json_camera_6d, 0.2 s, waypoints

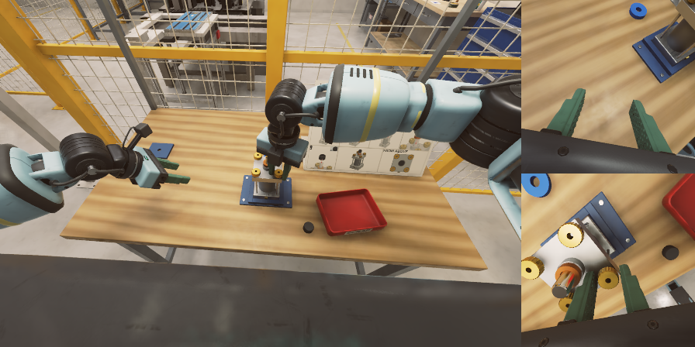R 49 -2 529, 0 62 79, 88 37 -29, 29. L -231 -2 550, 48 14 87, 66 59 -47, 56. Base. Camera 558, 0 -62 -78
{"right": {"position": [0.049, -0.002, 0.529], "rotation": [0.473, -0.692, 0.546, 0.881, 0.372, -0.291], "gripper": 0.029}, "left": {"position": [-0.231, -0.002, 0.550], "rotation": [0.575, -0.797, -0.186, 0.662, 0.587, -0.466], "gripper": 0.056}, "base": [0.000, 0.000, 0.000]}

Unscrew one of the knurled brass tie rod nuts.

{"right": {"position": [0.049, -0.002, 0.529], "rotation": [0.824, -0.446, 0.351, 0.567, 0.647, -0.509], "gripper": 0.029}, "left": {"position": [-0.231, -0.002, 0.550], "rotation": [0.575, -0.797, -0.186, 0.662, 0.587, -0.466], "gripper": 0.056}, "base": [0.000, 0.000, 0.000]}
